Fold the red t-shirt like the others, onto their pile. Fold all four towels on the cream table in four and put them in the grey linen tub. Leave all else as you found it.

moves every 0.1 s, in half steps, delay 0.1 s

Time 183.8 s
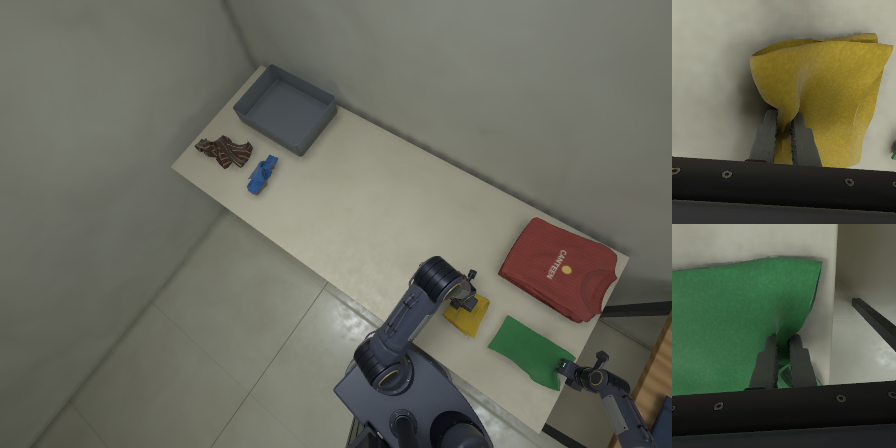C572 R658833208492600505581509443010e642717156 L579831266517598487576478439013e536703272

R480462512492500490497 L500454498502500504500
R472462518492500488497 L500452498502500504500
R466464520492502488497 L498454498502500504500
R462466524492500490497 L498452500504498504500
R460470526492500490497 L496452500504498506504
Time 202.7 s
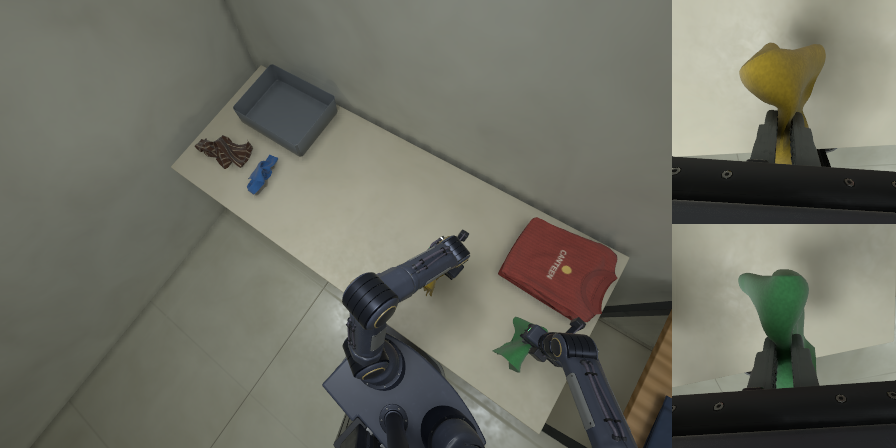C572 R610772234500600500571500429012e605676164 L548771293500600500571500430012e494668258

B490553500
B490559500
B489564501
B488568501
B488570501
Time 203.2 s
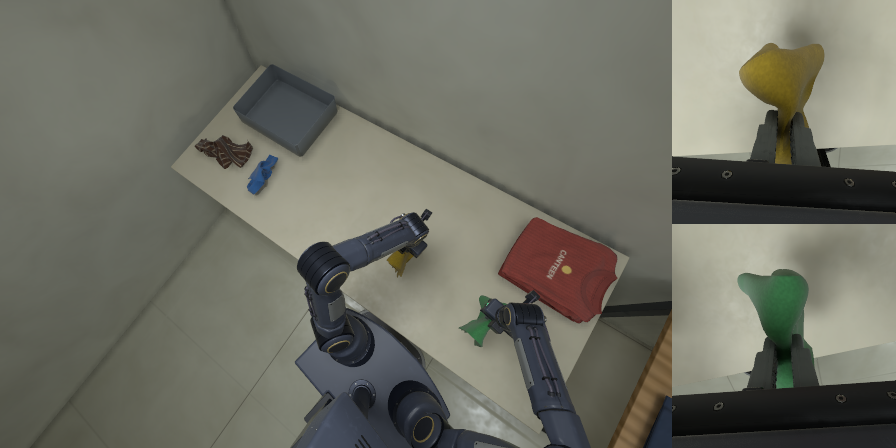C572 R584772253500600500571500430012e581676181 L522771312500600500571500430012e470668275

B488569501
B488568500
B488568500
B488565501
B489561501
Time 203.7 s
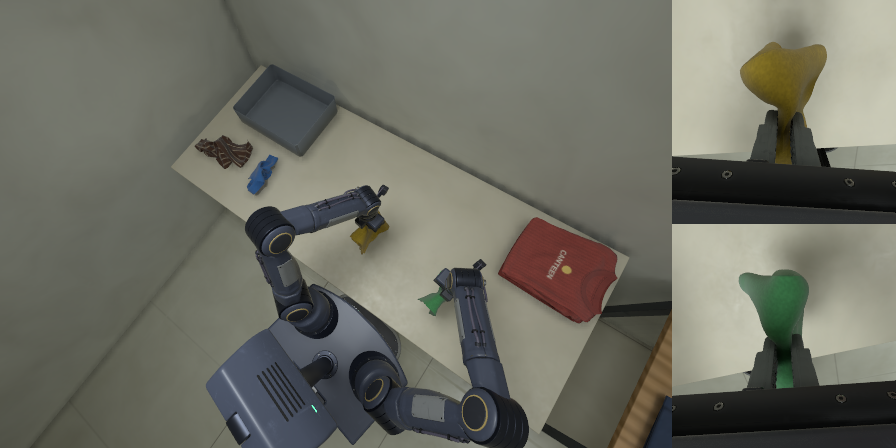C572 R553772275500600500571500430012e550676203 L491771333500600500571500430012e439668296

B490557500
B492550500
B492543501
B494534501
B495526500
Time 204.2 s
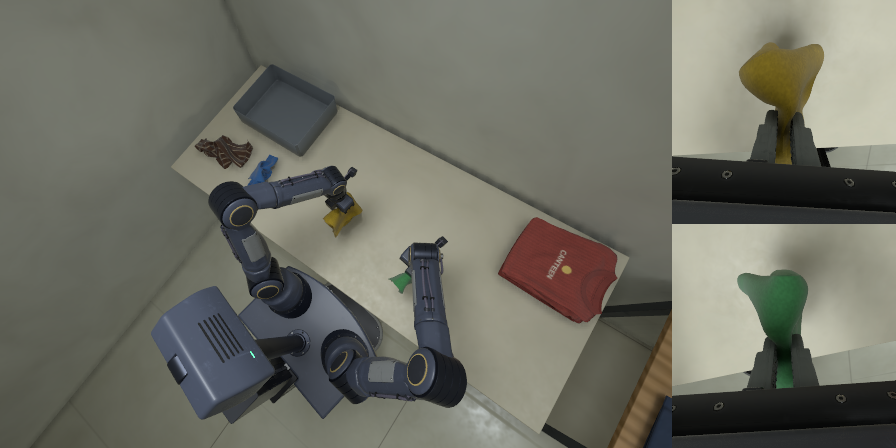C572 R530772291500600500571500430012e527676220 L468771350500600500572500430012e415668313

B497518500
B499509500
hold
L502498498
hold
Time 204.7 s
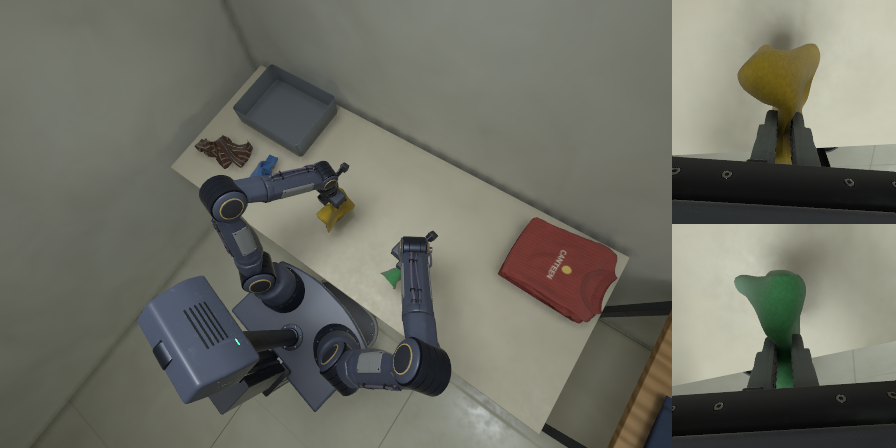C572 R525772295500600500571500430012e520676225 L463771353500600500572500430012e408668318

hold
hold
hold
hold
hold
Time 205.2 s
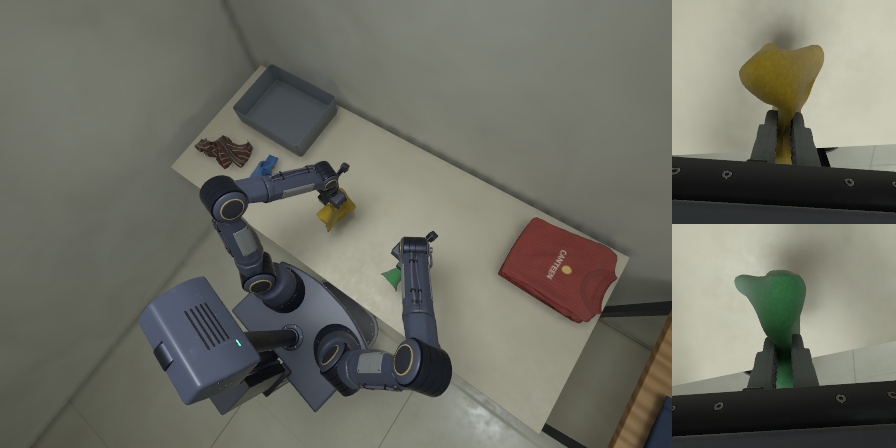C572 R525772294500600500571500430012e520676225 L463771353500600500572500430012e408668318

hold
hold
hold
hold
hold
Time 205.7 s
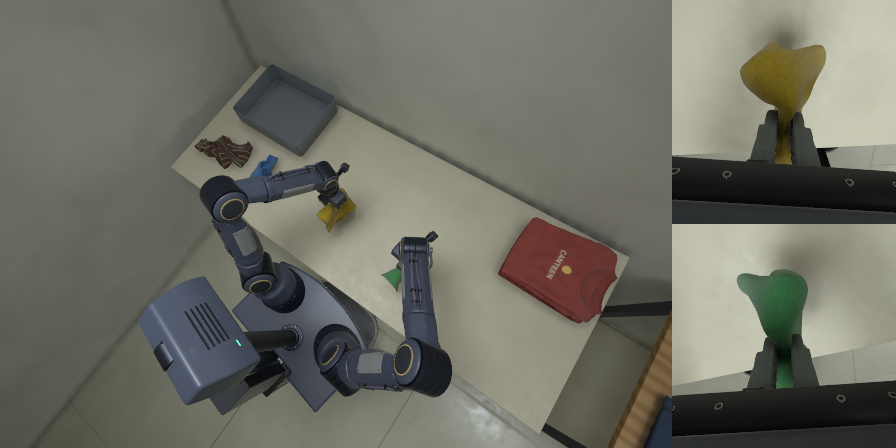C572 R525772294500600500571500430012e520676225 L463771353500600500572500430012e408668318

hold
hold
hold
hold
hold
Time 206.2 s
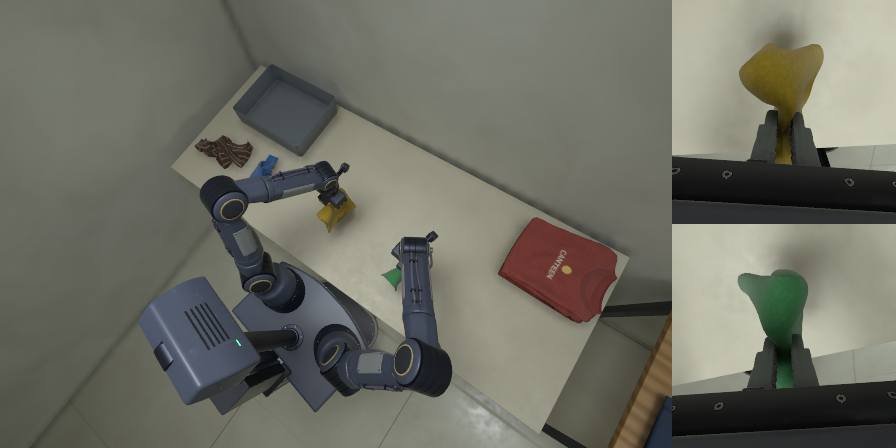C572 R525772294500600500571500430012e520676225 L463771353500600500572500430012e408668318

hold
hold
hold
hold
hold
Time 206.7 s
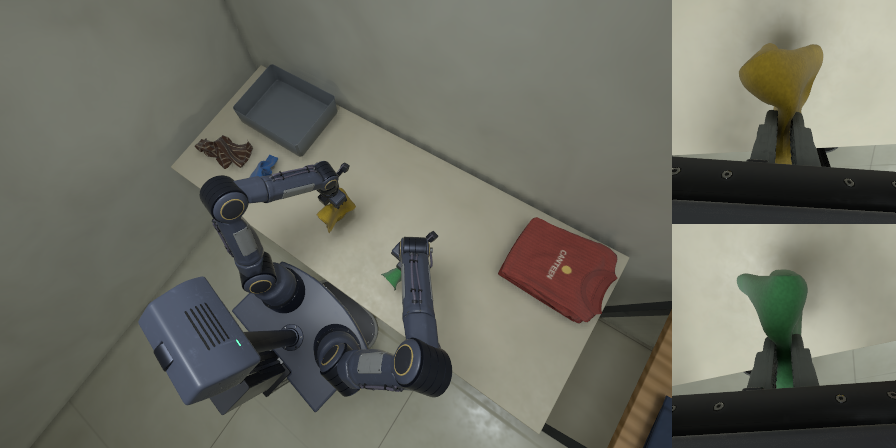C572 R525772294500600500571500430012e520676225 L463771353500600500572500430012e408668318

hold
hold
hold
hold
hold
B500501500
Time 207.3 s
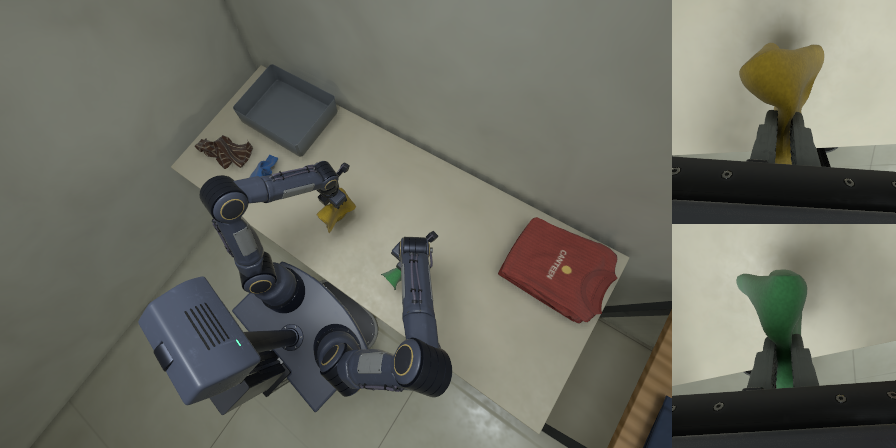C572 R525772294500600500571500430012e520676225 L463771353500600500572500430012e408668318

B501505501
B502511502
B503518502
B504524503
B505530504
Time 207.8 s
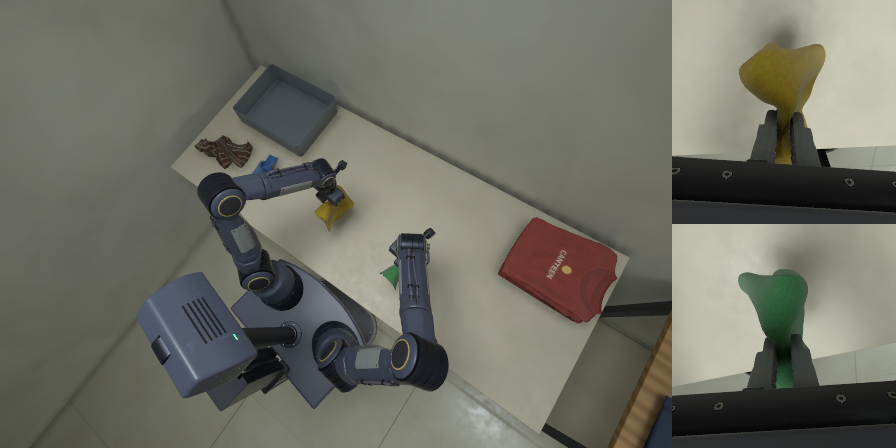C572 R523772298500600501572500430012e517676229 L460771357500600500572500430012e406668321

B507537505
B508542506
B508548507
B508552508
B510557508
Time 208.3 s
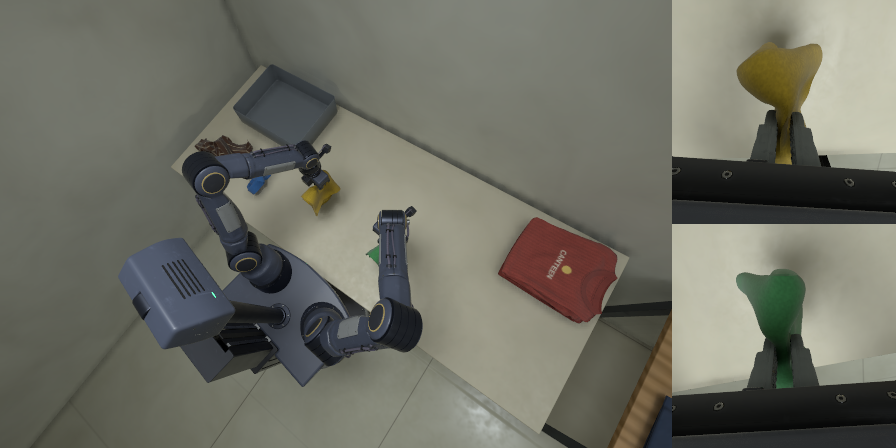C572 R510772317500600500573500432012e506676248 L446771374500600500573500432012e392668338

B511561509
B511563509
B511567510
B512570510
B512571510
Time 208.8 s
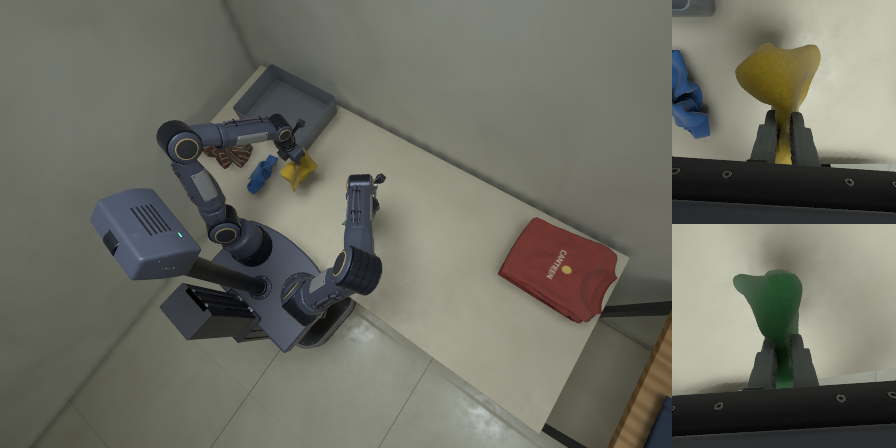C572 R487772347500600501575500434012e486676278 L422771402500600500575500434012e369668364

B512573510
B512572510
B512574511
B512573511
B512571510
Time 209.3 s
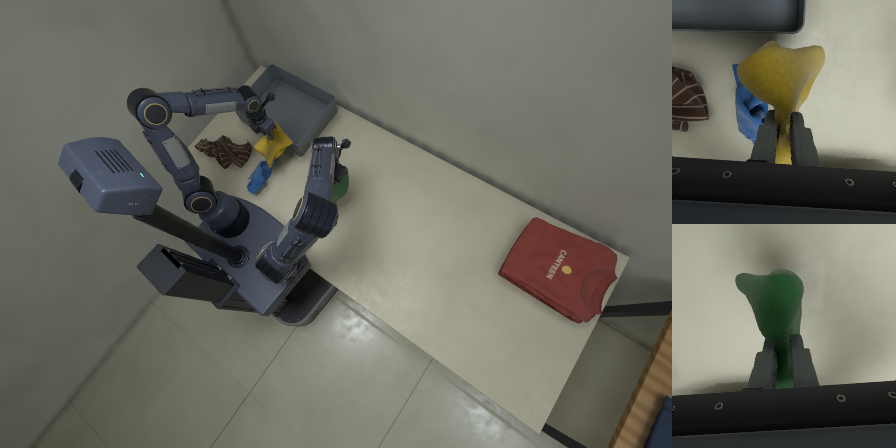C572 R460772381500600500578500437012e461676312 L392771433500600500578500437012e341668393

B512569510
B511566509
B511563509
B511560509
L500498498500498500500 B510556508
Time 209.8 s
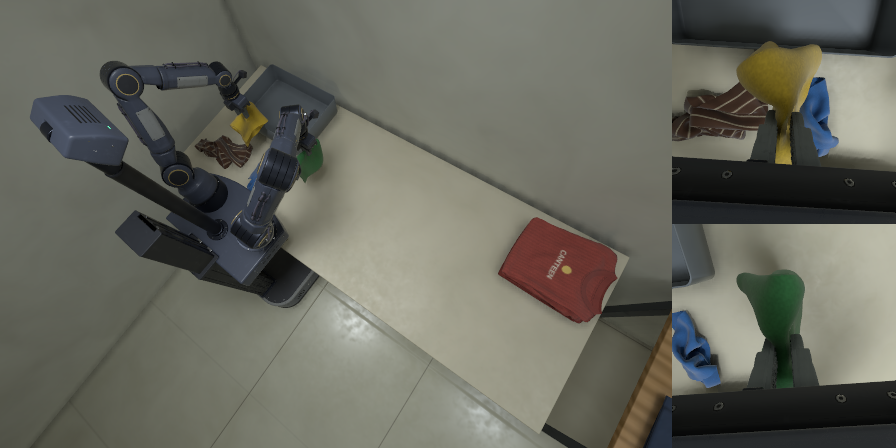C572 R433772412500600500580500440012e436676343 L363771462500600500580500440012e314668420

B509553507
B508547506
L500498496 B507541506
B506535505
B505530505
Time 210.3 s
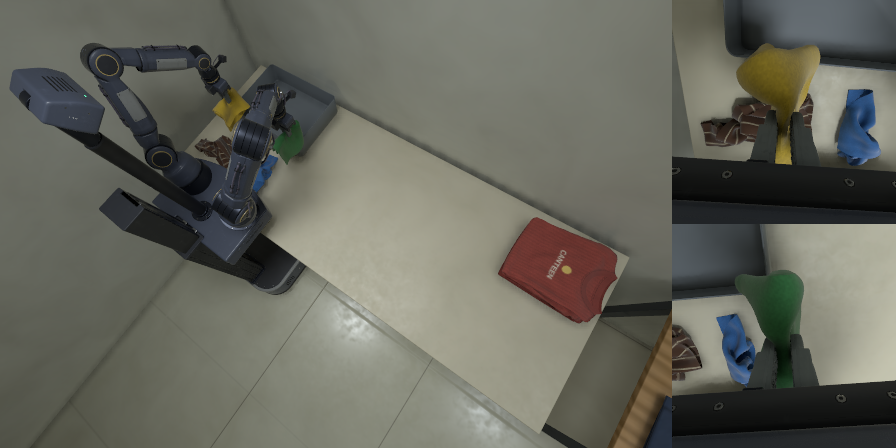C572 R412772435500600500581500442012e418676365 L341771483500600500582500442012e293668439

B504524504
B503517502
B502510501
hold
hold
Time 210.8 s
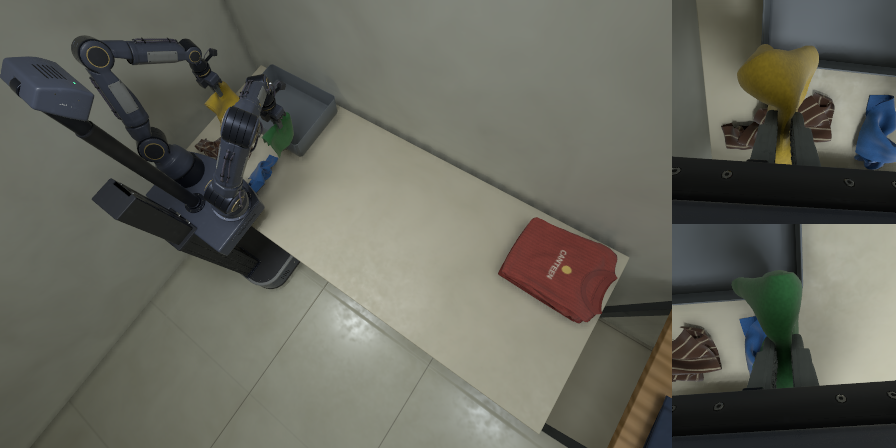C572 R403772444500600500582500443012e410676374 L332771491500600500582500443012e284668447

hold
hold
hold
hold
hold
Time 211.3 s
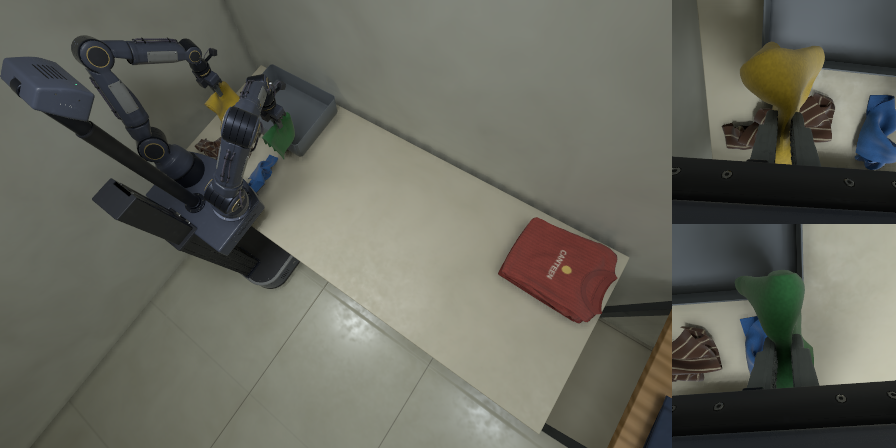C572 R403772444500600500582500443012e410676374 L332771491500600500582500443012e284668447

hold
hold
hold
hold
R500498498500504500500 L504498502500494500500
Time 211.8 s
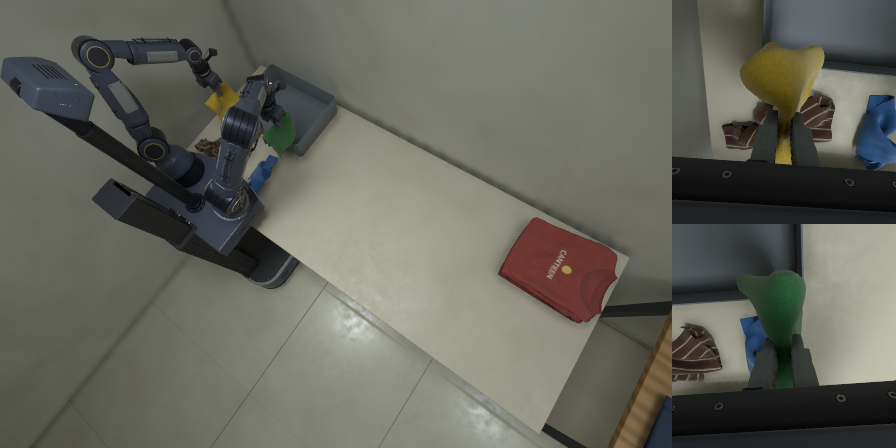C572 R404772444500600500582500443012e410676374 L332771491500600500582500443012e284668447

R502498498500508500500 L510498506502490498500
R504498500500510500500 L514496508502486498500
R504496500502512500500 L518496510502482498500
R504496500502516498500 L522496512502478498500
R506496500502518498500 L524496514502476496500
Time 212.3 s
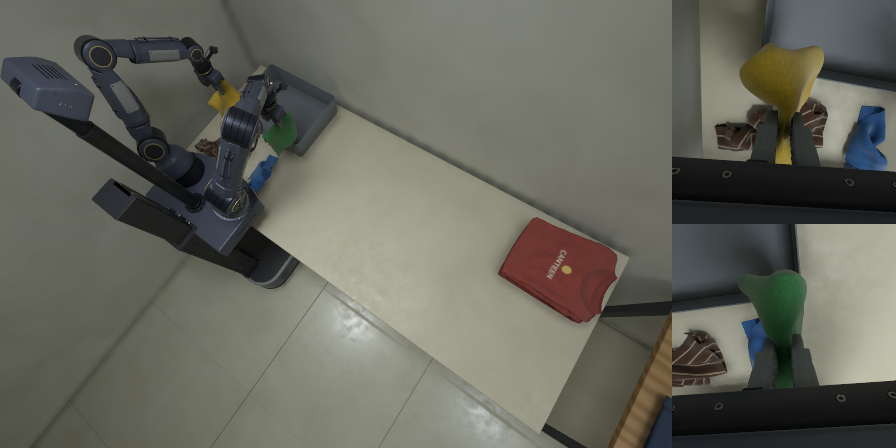C572 R404772444500600501578501437012e410676374 L335771493501600501587499451012e287668448

R508498500500520500500 L526496518502474496500
R508496500500522500500 L530498520502472496500
R508496500502526500500 L532498522502468496500
R508496500502528500500 L532496524504466496500
R508496500502528500500 L534496526504466494500
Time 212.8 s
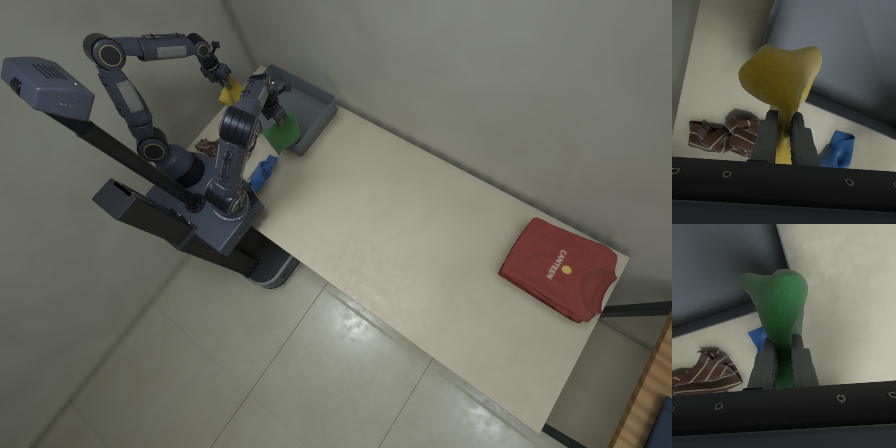C572 R407771444501600502564501423012e409675374 L343770498504600503596497474012e293670450

R508496502502528500500 L536498526504466494500
R508496502502528500500 L534498526504464494500
R510496502502528500504 L534496526504464496500
R508496502502528498500 L532498526502466496500
R508496502502528498500 L532498526502466494500
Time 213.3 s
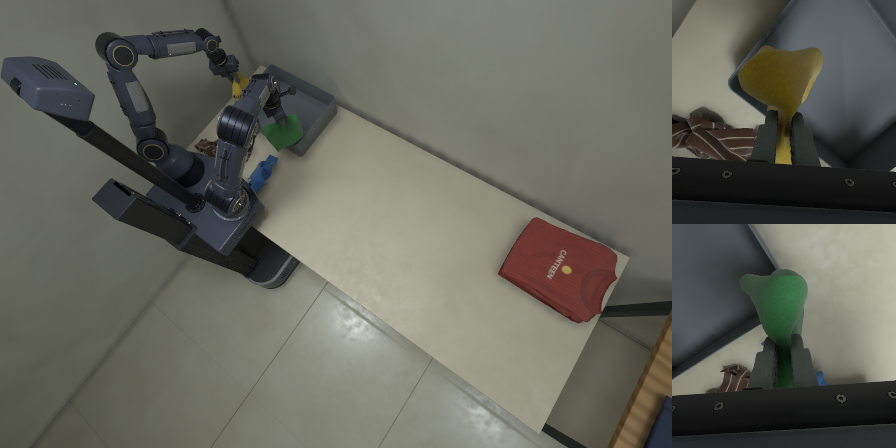C572 R409770445501600503542502409012e408675374 L353770505507599508600493506012e301672452

R508496502502528500500 L530498526504464494500
R508498500502528500500 L530498526504466496500
R508498500502526500500 L532498528502468494500
R506498502502526500500 L534500530502472492500
R506498504502526500500 L534500532504474490500
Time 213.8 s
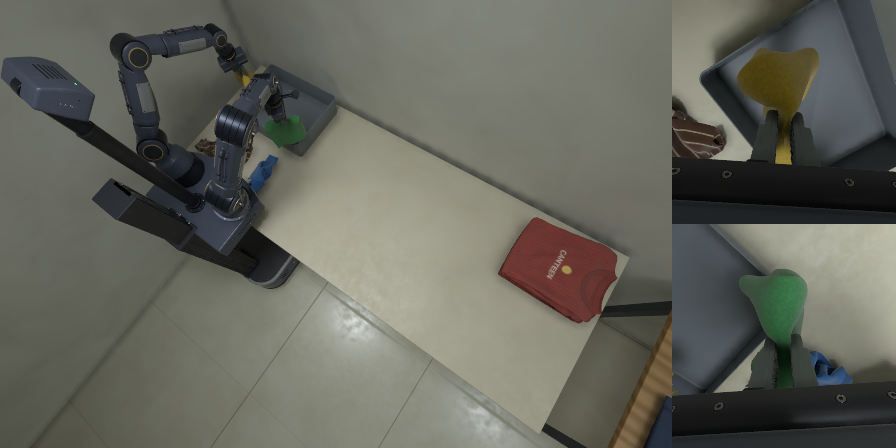C572 R412770446502600504517504402011e406674374 L361770513508599512593488535012e310676454

R506498504502524500500 L534502532504476490500
R506498502502524500500 L534504532504474490500
R508498502502522500500 L534506534504474490500
R506498502502522500500 L534506534504474490500
R506498502502522500500 L534508534504474490500
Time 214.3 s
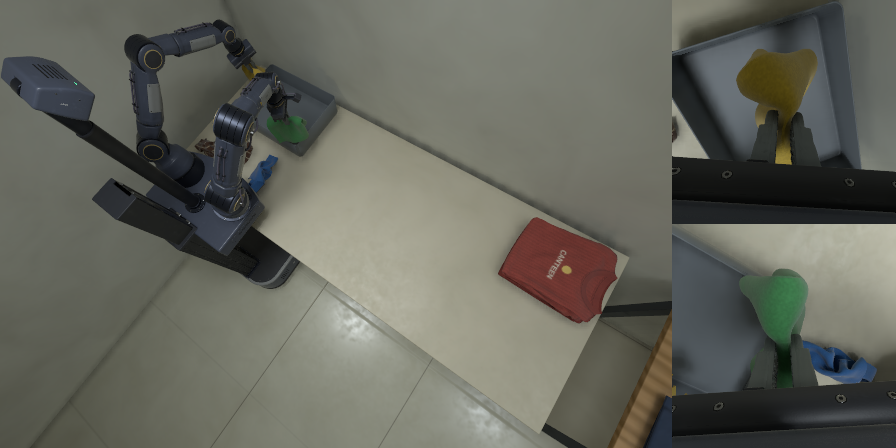C572 R414770447503600505495505400011e406674375 L371771522513598517581480555012e318681457

R506498502502522502500 L532508532504476490500
R506498504502522502500 L528508530504476490500
R506500504502524500500 L526510526502474490500
R506500502502524500500 L522512524502474490500
R506498502502522500500 L518514522504478492500
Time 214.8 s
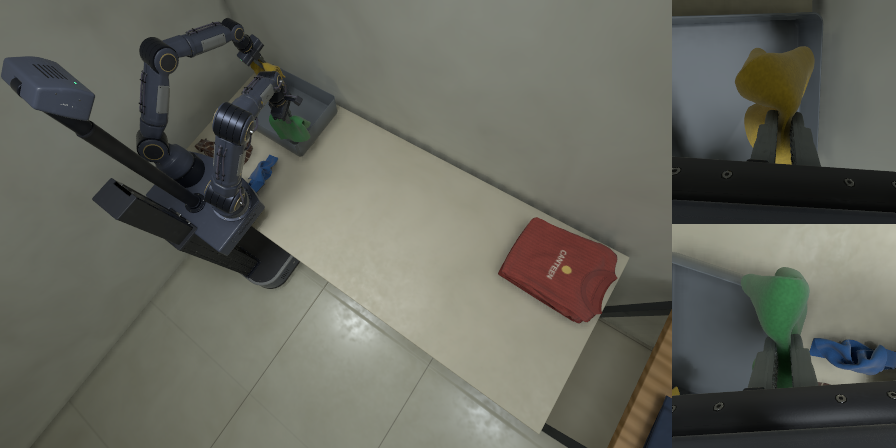C572 R416770448503600506475507403011e405674376 L380774530516596522565473571011e325688460

R504498504502522500504 L514514520506482492500
R504498504502522500500 L512520518506490492500
R506498504502524500500 L510526518506496494500
R506498504502524502500e506506506 L508536516506498496500
R506498504502522502500 L510540514508498494500
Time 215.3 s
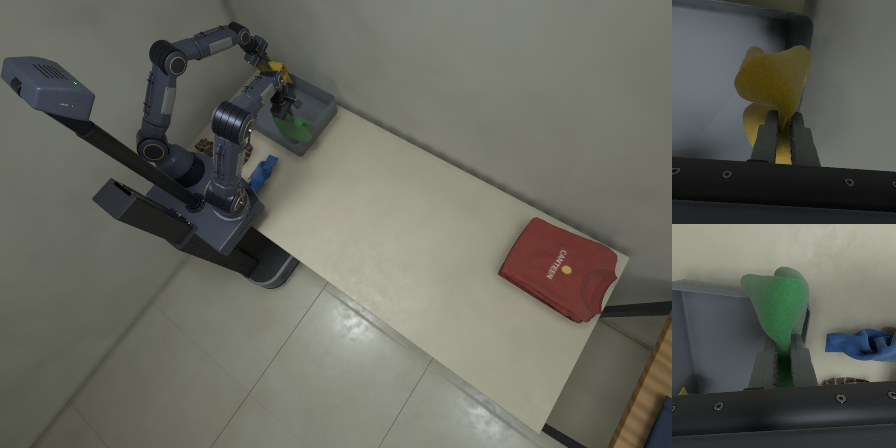C572 R418770449505600507456508411011e404674377 L384779536519594528554466577011e330693461

R508500504502518500500 L508542512508500494504
R506498504502514500500 L506542510506500496500
R504498504 L504542508506500496500
R504498504 L504540506506500496500
R504498504 L502534504506500496500
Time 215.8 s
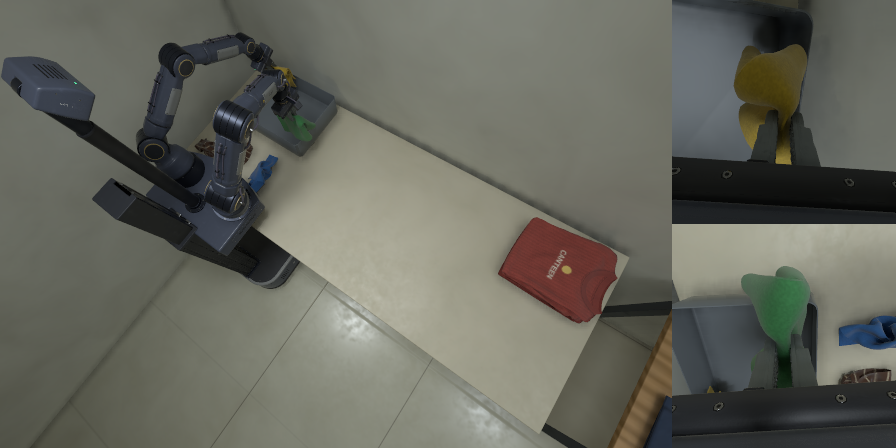C572 R420770451504600508443509418011e405674378 L386791539522592533552460575011e333699464

R504498504 L500530502
R502498502 L500524500504500496500
R502498502 L500520500
L498510500
hold
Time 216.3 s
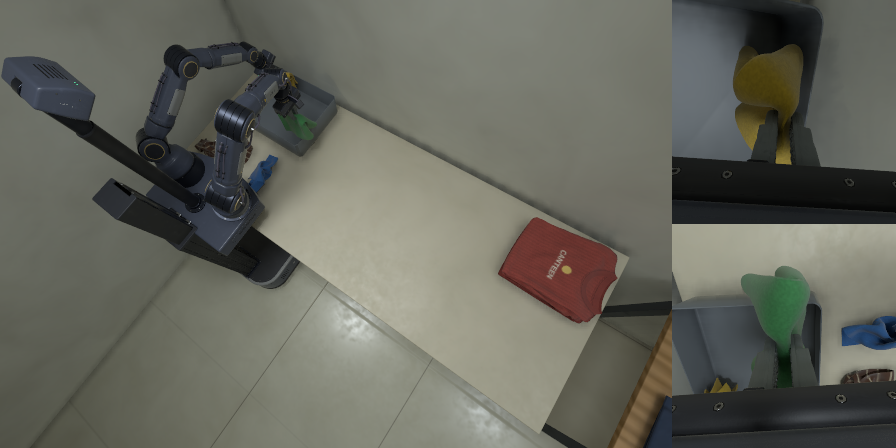C572 R421770452505600508443509418011e405675379 L387799540525590536551456574011e334702466

hold
hold
hold
hold
R496498500 L498498500
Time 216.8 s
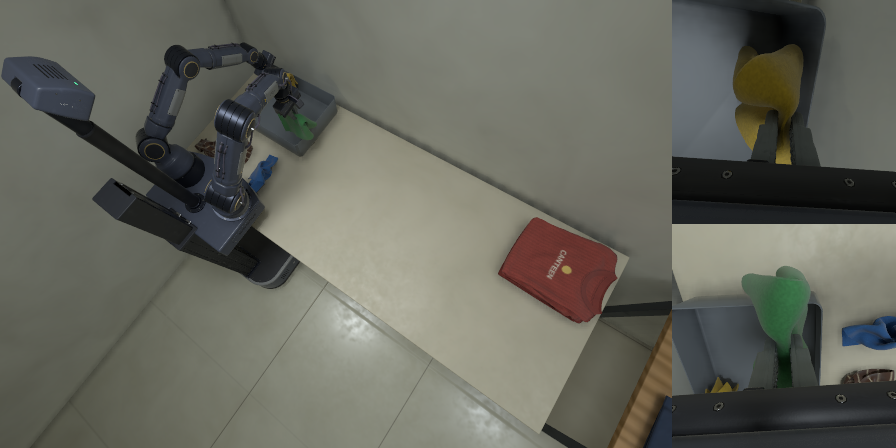C572 R421770452505600508443509418011e405675379 L387800540525590536551457574011e334703466

hold
R496498500 L498498500
hold
hold
hold
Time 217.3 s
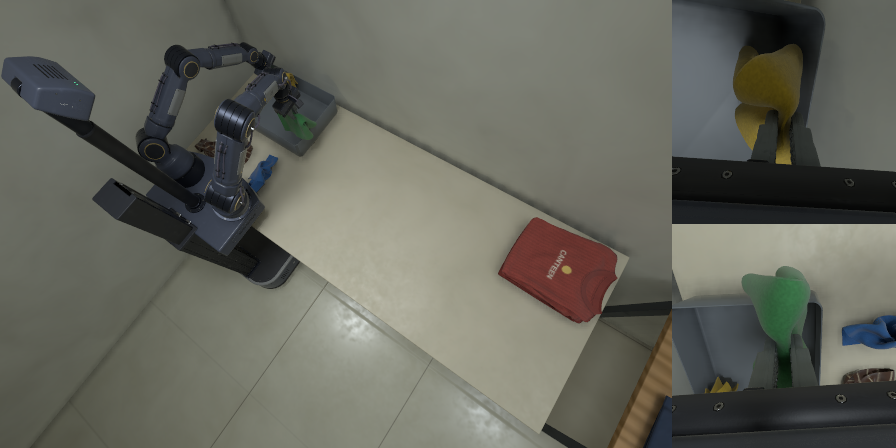C572 R421770453505600508444509418011e405675379 L387800541525590536551456574011e334703466

hold
hold
hold
L498504498502500498500
L496510496504498496500
L494518494506498496500
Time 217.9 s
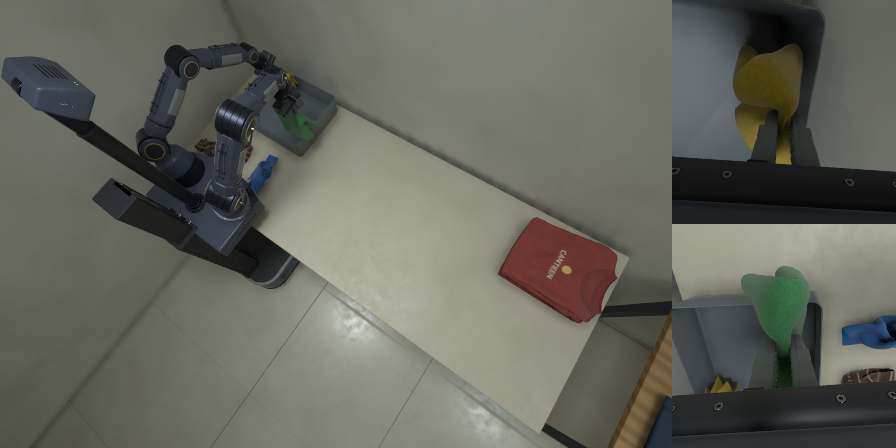C572 R421770453505600508444509418011e405675379 L387800540525590536551456574011e334703467

L494522492506500496500
L492528490506500496500
L488530488506500496500
L488530484506500496500
L488528482504500496500
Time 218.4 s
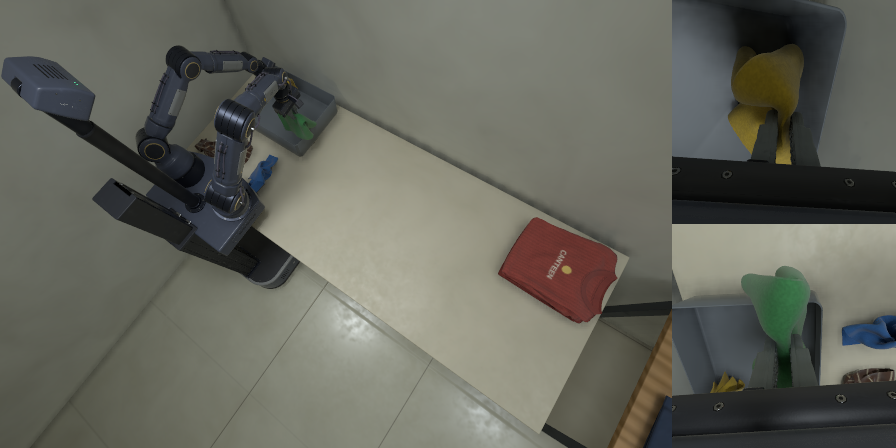C572 R421770453505600508444509418011e405675379 L385807538527587540550451572011e335704467

L486528480504500496500
L484526478
L482524474
L482524472
L482524474502500498500
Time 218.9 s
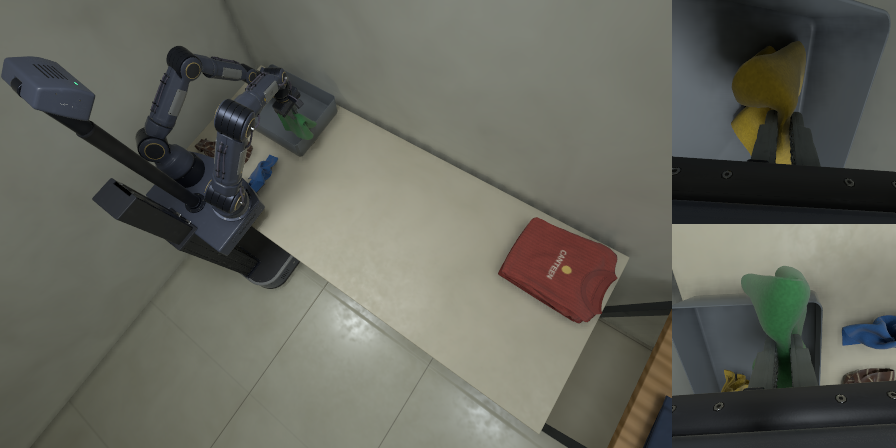C572 R421770453505600508444509418011e405675379 L381815533529586542549449571011e335704467

L480524472
L480522472
L482522474
L482522474
L482522474
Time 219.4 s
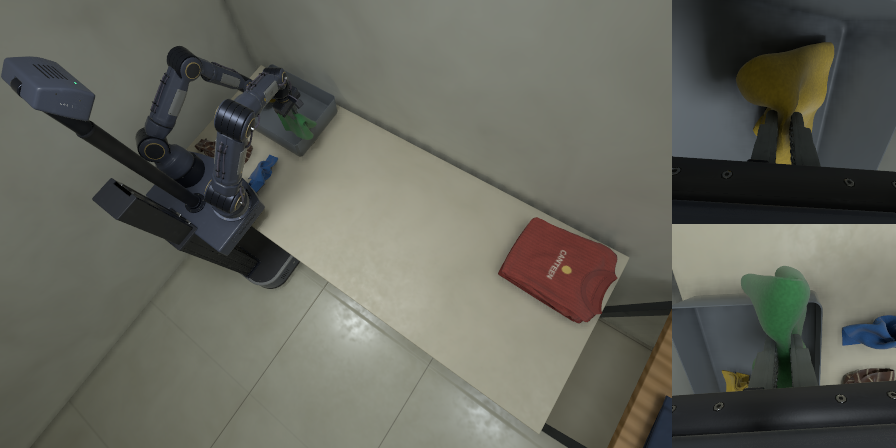C572 R421770453505600508444509418011e405675379 L377822526530586542549448570011e335705467

L480522472
L480522472
L482520474
L486514480
L488512484
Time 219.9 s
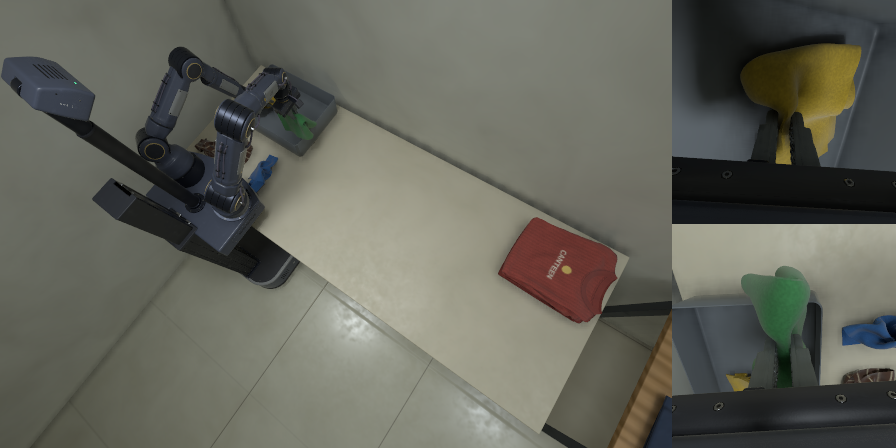C572 R421770453505600508444509418011e405675379 L372828519530585543549448570011e336706468

L490508488
hold
L496500496
hold
hold
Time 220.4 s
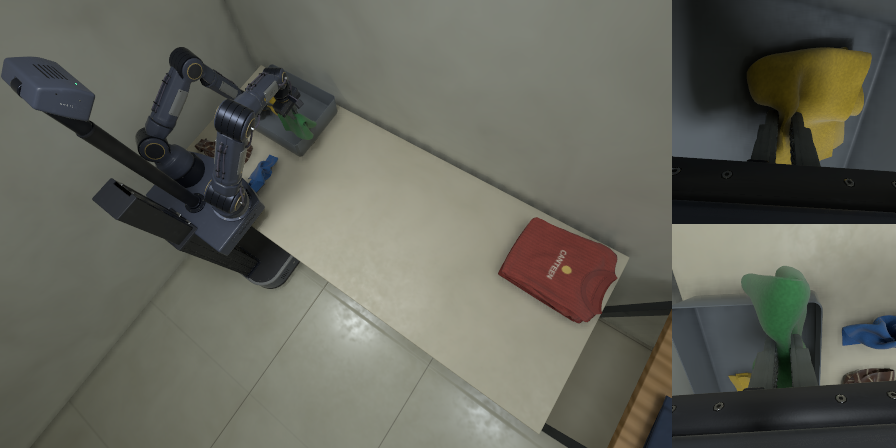C572 R421770453505600508444509418011e405675380 L370830517530585543549448570011e336707468

L500496498500500500533
L498494498498498502500
L496492496496498504500
L494490494494500504500
L492488490490500506500
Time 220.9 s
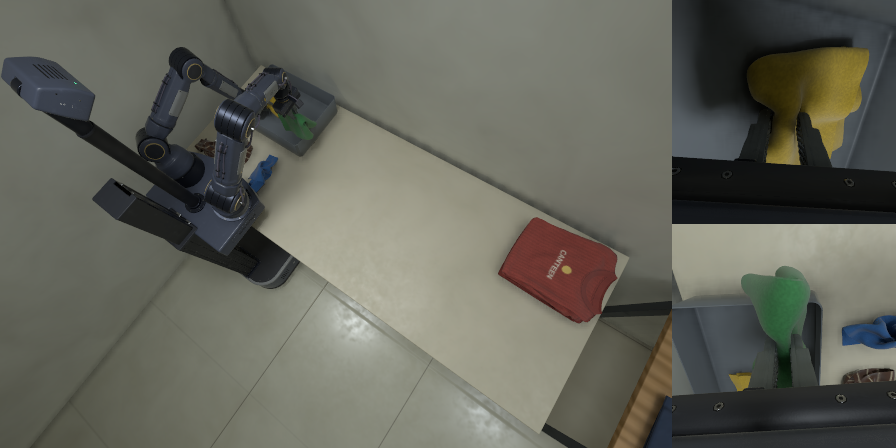C572 R421770453505600508444509418011e405675380 L370829516528587541549451572032e336706467

L488490486486500510500
L488488482482500512500
L486484482478500514500
L486472486476500516500
L488458490474500518500
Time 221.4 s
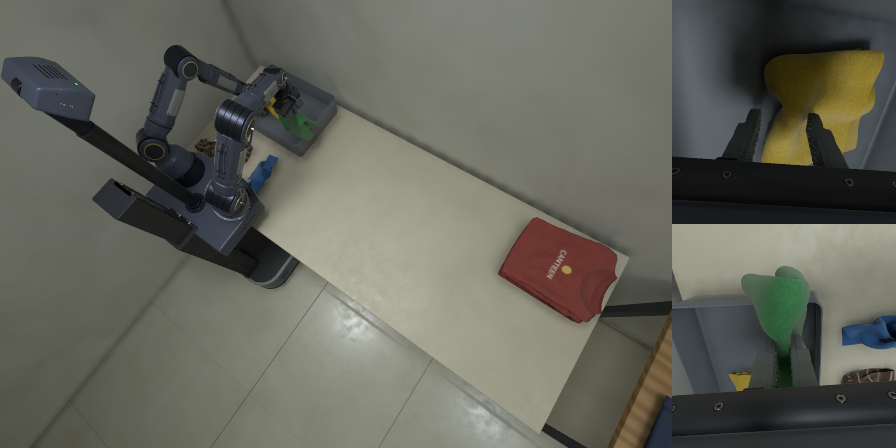C572 R421770453505600508444509418011e405675380 L367825513518595526553468578044e335702465

L492440498474500516500e482478496
L496426508476500516500e480480500
L502422518478500514500
L508428524482500512500
L508444524488500510500
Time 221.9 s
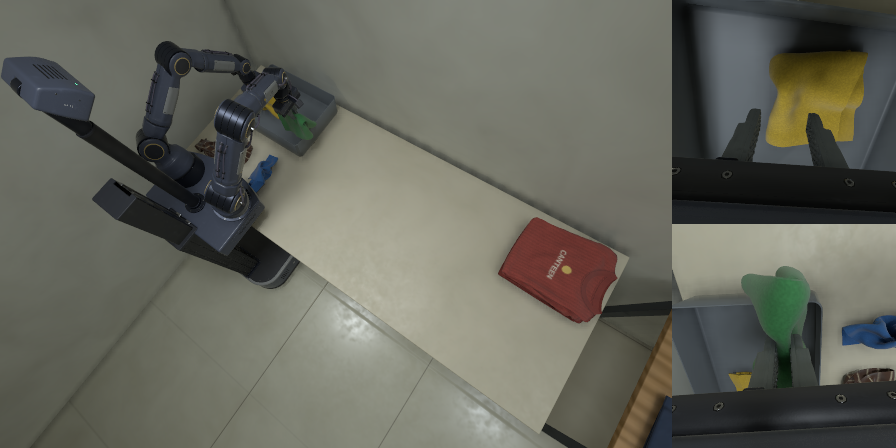C572 R421770453505600508444509418011e405675379 L366808515504600506556493582044e331696464

L508460520492500506500
L504480510
L500492504498500500500
hold
hold
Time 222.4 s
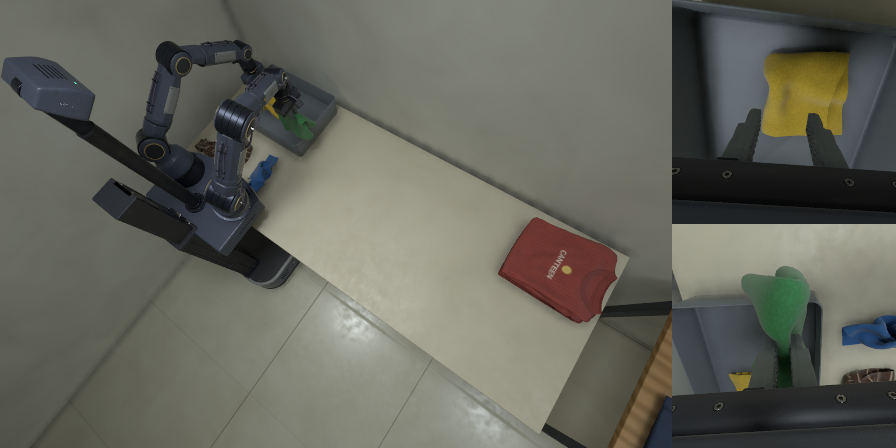C572 R421770453505600508444509418011e405675379 L368801518500600500556500583044e330697465

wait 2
R498498510 L496488496
R496498524502502498500 L492476494
R494498538504502496500 L488462490500502500500
R496498548506500496500 L484456484
R496498558506500496500 L480448478500502500500
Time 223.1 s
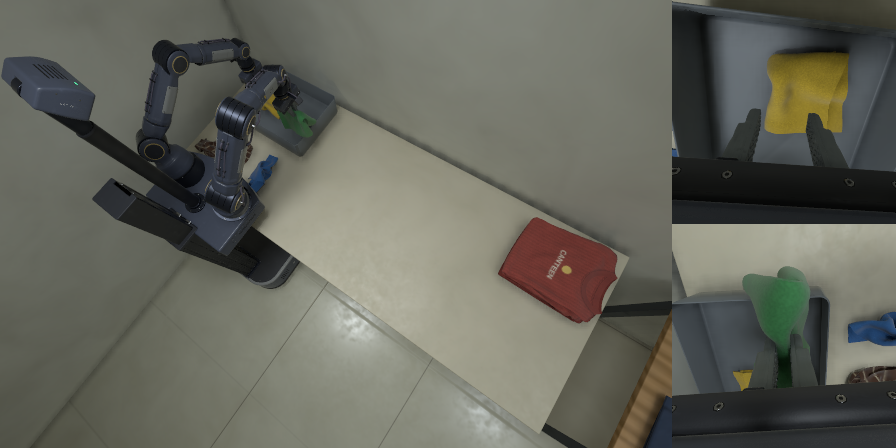C572 R420770458506599509443510418011e405676383 L366797517500600500557500582044e328694464

R497498564506502494500 L476446474500504500500
R497498566508502494500 L474448470
R499498566508500494500 L474454464500502502500
R503498568508500494500 L474462458500506502500
R503500568508500494500 L472470456498510500500
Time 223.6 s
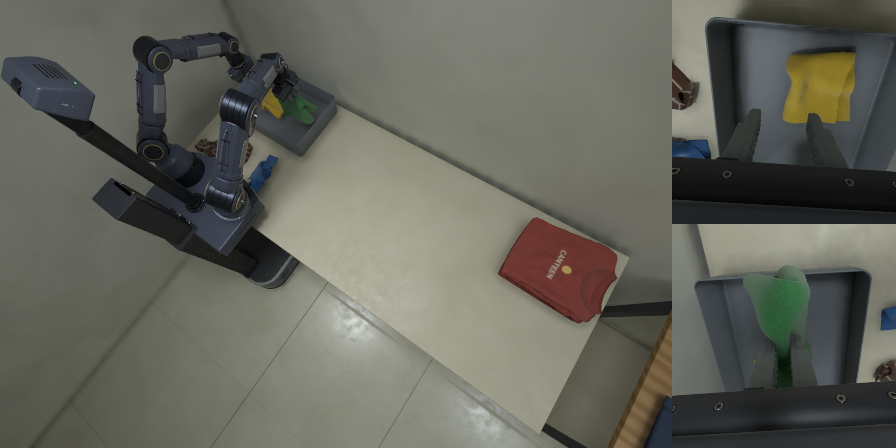C572 R420770475510599513444517419011e404681395 L360784510500600500559500581044e321683457

R503502568510500494500 L470474452498512500500
R503504570510500494500 L470478442500512500500
R507510572510500494500 L467480434500514500500
R509516572510500494500e498546550 L467482430500514500500
R509520568512500492500e500546546 L469484430500514502500
